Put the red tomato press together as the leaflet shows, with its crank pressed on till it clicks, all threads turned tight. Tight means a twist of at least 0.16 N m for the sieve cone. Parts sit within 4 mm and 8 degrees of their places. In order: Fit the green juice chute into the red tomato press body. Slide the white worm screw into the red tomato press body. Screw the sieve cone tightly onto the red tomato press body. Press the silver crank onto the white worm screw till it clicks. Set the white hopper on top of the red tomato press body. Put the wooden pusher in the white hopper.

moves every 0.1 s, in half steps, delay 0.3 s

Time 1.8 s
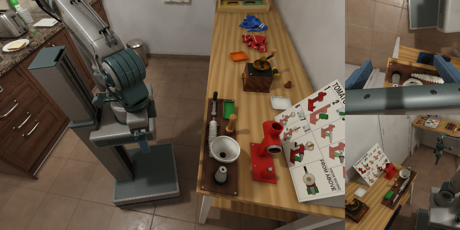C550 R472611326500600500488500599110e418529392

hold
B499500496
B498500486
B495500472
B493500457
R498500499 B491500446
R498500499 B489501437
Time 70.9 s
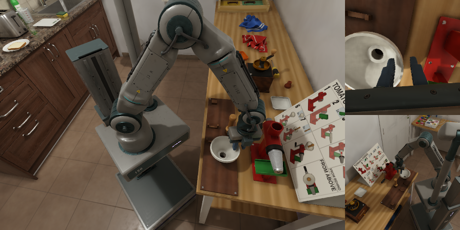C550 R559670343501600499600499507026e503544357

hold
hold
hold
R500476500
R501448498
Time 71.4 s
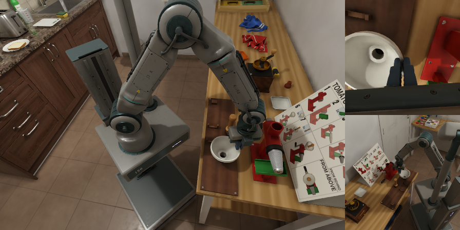C550 R559670343501600499600499507004e503544358

R506422500
R515406501
R522396503
R526392504
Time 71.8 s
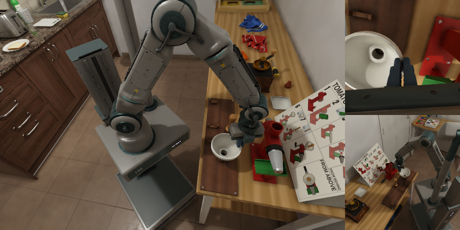C550 R560657343501600499600499507004e497540358

R526390504
R527392502
R527392502
R532396504
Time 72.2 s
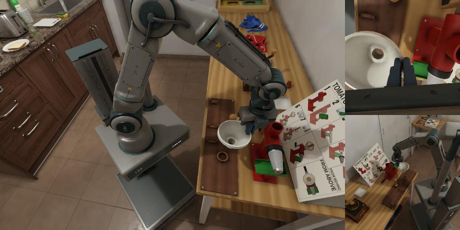C550 R564637344501600499600499507004e488535358

R558422509
R587454512
R605484514502500501500
R609498515
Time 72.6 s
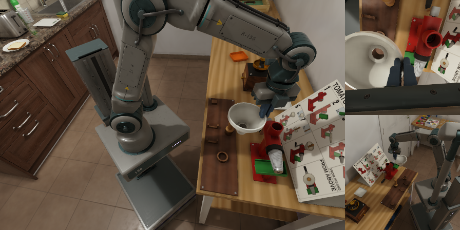C550 R572615345501600499600499507004e488535358

R607502514
R599508514
R566522509
R530530504
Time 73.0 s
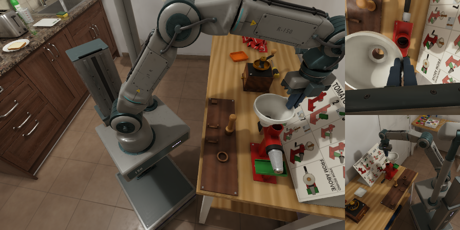C550 R595613349500600499600500507004e508547359

R506520500
hold
hold
hold
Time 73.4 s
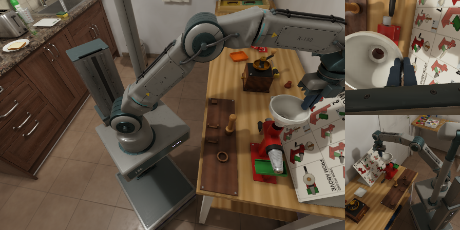C550 R604618350501600499600499507004e516555359

hold
R498510499
R496520501
R496524501
R497522501
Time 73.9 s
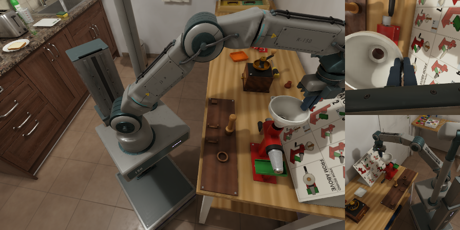C550 R604619350501600499600499507004e516554359

R500522500
R500522500
R498520499
R498518499
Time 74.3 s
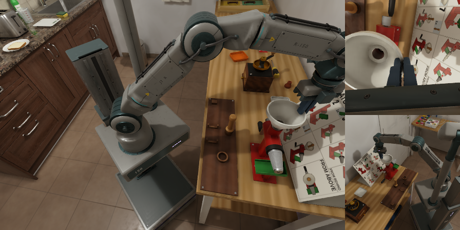C550 R604625350501600499600499507004e516555359

R500510500
hold
R500502500500500500500
hold
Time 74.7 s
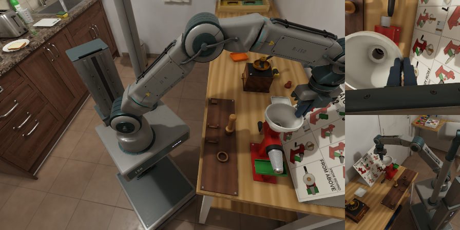C550 R604628350501600499600499507004e517555359

R500504500500500500516
hold
hold
hold
hold
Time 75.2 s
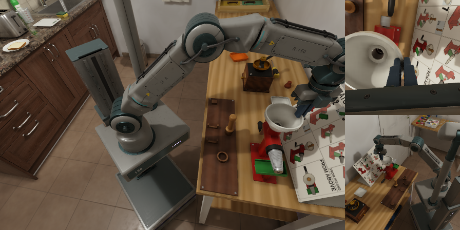C550 R604628350501600499600500507020e517555359

hold
R498476499
R490454505500498500532
R459458522500494500500
R427478541500492500500
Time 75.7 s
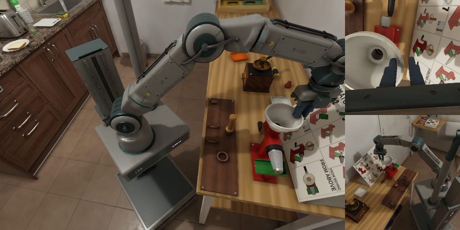C550 R604626350501600499600499507020e517555359

R411490553498490499500
R407496553500488500500
R405500553499488502500
R405504551499488502500
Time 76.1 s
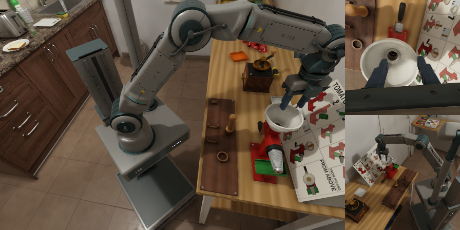C550 R588620359501600499599499514052e504544362

R414526550499488502500
R427552543500488500500
R443576534500488500500
R451588526499488502500
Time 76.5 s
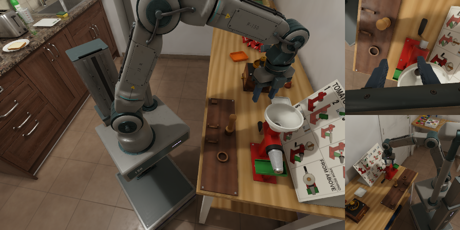C550 R571623369501600499598499521052e488535364

R461594523499488502500e515506518
R469588517502492501500e522510518
R480568510502496501500
R491548501500498500500
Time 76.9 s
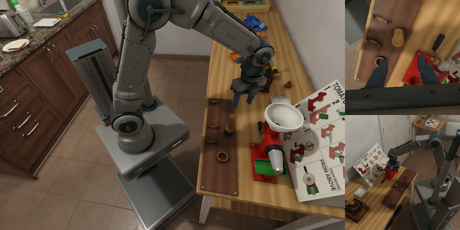C550 R560641375501600498595500530052e486535366

R499526502
hold
hold
hold
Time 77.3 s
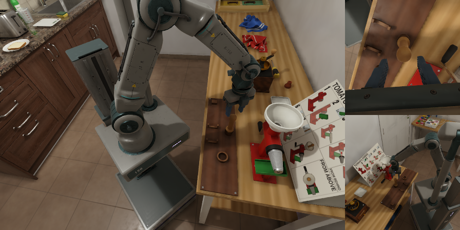C550 R558652376501600499595500532052e490537368

R501516498
R503532497
R503540499
R503538499
R503532499
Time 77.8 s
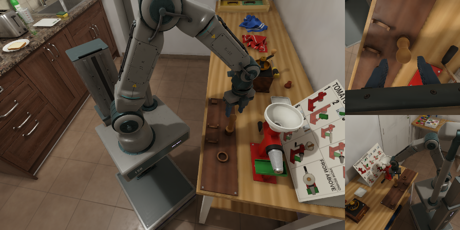C550 R558656376501600499595500532052e493538369

R500524500
R500512500
hold
hold
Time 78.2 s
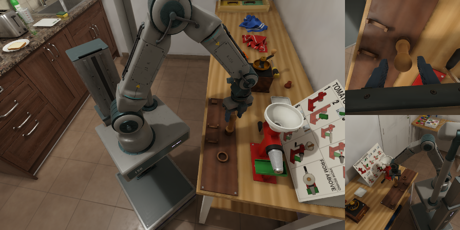C550 R559662376500600499595500532052e497541370

R500500500500500500460
R500500500500500500460
R498500499500500500469
hold
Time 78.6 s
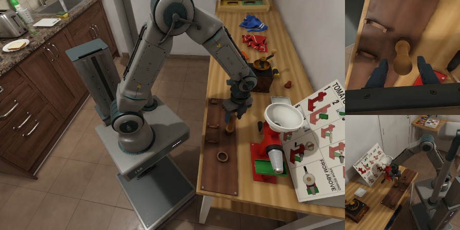C550 R559663376501600499595500532047e498541370

hold
R500500500
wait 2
R500478500
R500454500
R503428497
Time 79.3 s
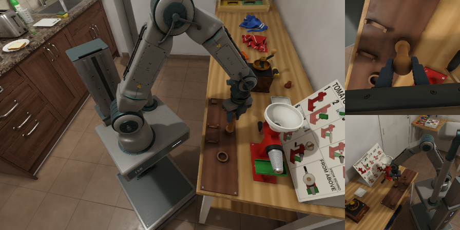C550 R559663376501600499595500532030e498541370

R506412494
R511402491
R512398489
R513398487
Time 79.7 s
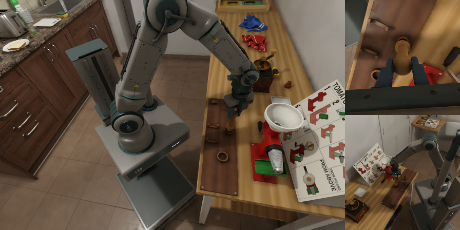C550 R559652376501600499595500532030e490537368

R513398487498500499500
R514396490
R514396490
R515398488
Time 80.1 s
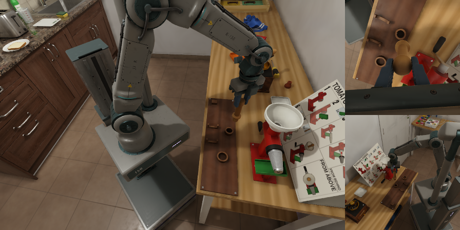C550 R562630373501600499595500532030e481533364

R515398488
R515398486
R521406482498498499500
R544436462
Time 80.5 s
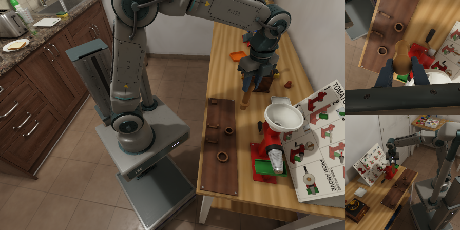C550 R564607371501600498595500532030e478531363

R568472442
R580500431
R579516433
R567536444
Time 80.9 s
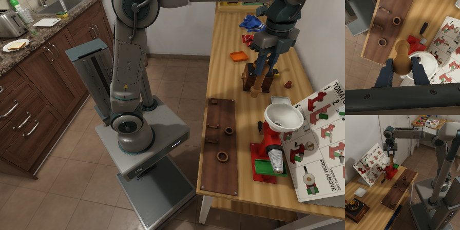C550 R571590365501600497594500533030e485534362

R554556452
R533564471e532520500
R515564488
R503552499
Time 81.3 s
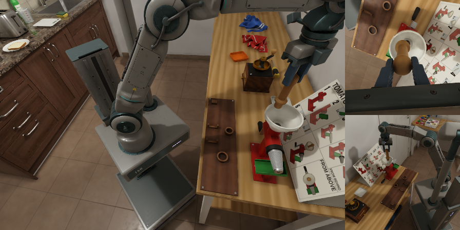C550 R588597350501600497594500533030e500541359

R499542497
R498524499
hold
hold
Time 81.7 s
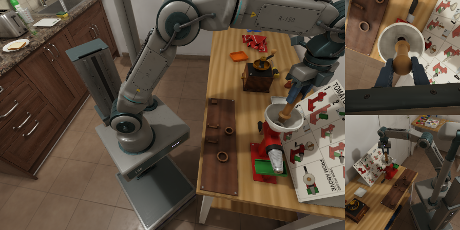C550 R590609349501600497594500533030e502543360

hold
R498508499
R496520499498502499500
R496524499
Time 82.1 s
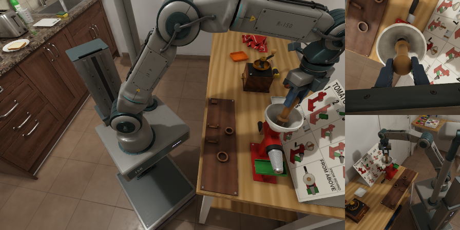C550 R590610349501600497594500533030e502543360

R498524499
R498524499
R500524500
R500522500
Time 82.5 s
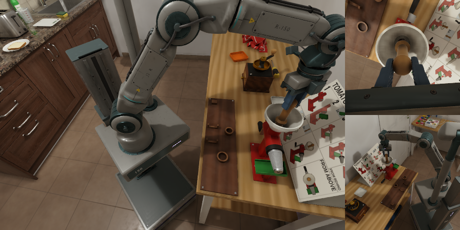C550 R589615349501600496595500532030e502543360

R500520500
R498512499
hold
hold
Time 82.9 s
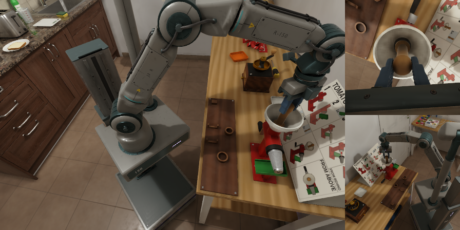C550 R590620349501600496595500532030e503543360

hold
R500500500500500500530
hold
hold
hold
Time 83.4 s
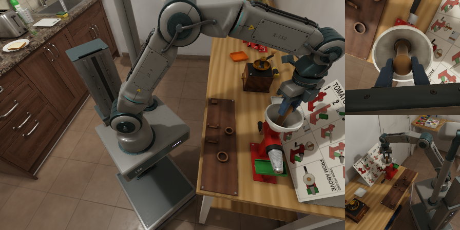C550 R589620349501600496595500532030e503543360

R500490500500500500540
R500470500500500500540
R496450501500500500520
R485436501
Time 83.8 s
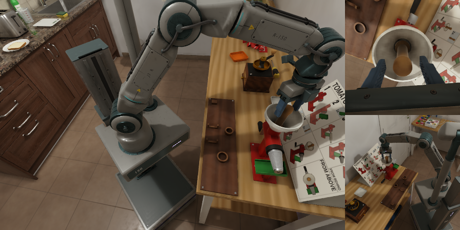C550 R589620349501600496595500532074e503543360

R464440507
R437454513
R415468516
R406476517499498502500
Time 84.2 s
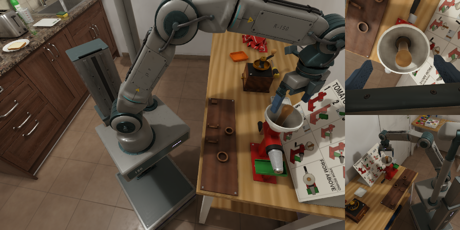C550 R587609349502600496595500532110e498540360

R408482518
R414486518
R430488515
R448490510
